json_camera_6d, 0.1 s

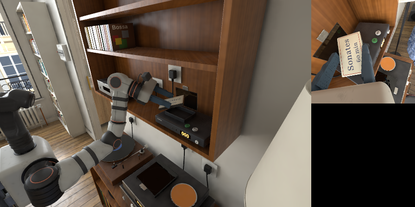R 47 1 613, 91 40 2, -21 52 -82, 63. Camera 892, -7 -90 -44
{"arm": {"position": [0.047, 0.001, 0.613], "rotation": [0.344, -0.749, -0.566, -0.214, 0.524, -0.824], "gripper": 0.063}}

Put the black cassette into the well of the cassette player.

{"arm": {"position": [0.056, 0.009, 0.620], "rotation": [0.258, -0.694, -0.672, -0.431, 0.540, -0.723], "gripper": 0.054}}
